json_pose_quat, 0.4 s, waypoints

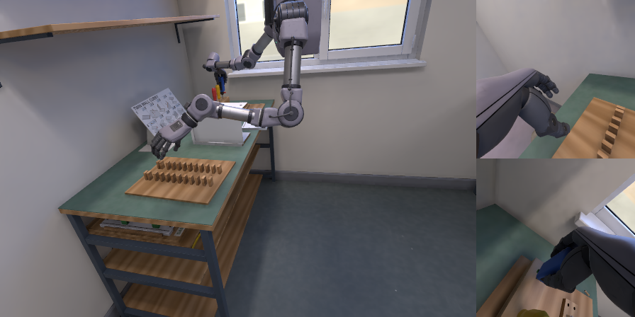R 463 -721 993, 1 2 -100, -21 -98 -2, 36, tips 15 18 124, 22 69 125, 5 69 125, -13 67 122, -31 63 109. L 540 433 1015, 42 -13 -90, -71 -66 -24, 65, tips 15 -6 124, 24 -87 125, 5 -87 125, -14 -86 122, -36 -87 109. Base. Camera 182 1301 1417, 9 -88 -47, -99 -5 -11
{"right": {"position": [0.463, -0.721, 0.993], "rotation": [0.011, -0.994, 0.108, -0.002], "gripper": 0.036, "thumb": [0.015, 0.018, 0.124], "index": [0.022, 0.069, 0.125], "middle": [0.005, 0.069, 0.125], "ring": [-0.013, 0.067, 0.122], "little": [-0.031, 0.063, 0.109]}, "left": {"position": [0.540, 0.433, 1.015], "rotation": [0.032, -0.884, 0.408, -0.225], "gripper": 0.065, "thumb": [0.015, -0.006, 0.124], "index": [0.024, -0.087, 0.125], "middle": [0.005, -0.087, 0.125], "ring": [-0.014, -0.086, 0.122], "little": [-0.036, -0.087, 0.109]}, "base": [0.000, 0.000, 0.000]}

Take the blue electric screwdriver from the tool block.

{"right": {"position": [0.464, -0.722, 1.044], "rotation": [0.009, -0.994, 0.108, -0.002], "gripper": 0.021, "thumb": [0.018, 0.059, 0.109], "index": [0.020, 0.046, 0.117], "middle": [0.005, 0.056, 0.121], "ring": [-0.012, 0.060, 0.120], "little": [-0.032, 0.062, 0.110]}, "left": {"position": [0.541, 0.433, 1.015], "thumb": [0.015, -0.007, 0.124], "ring": [-0.014, -0.087, 0.122], "little": [-0.037, -0.087, 0.109]}}
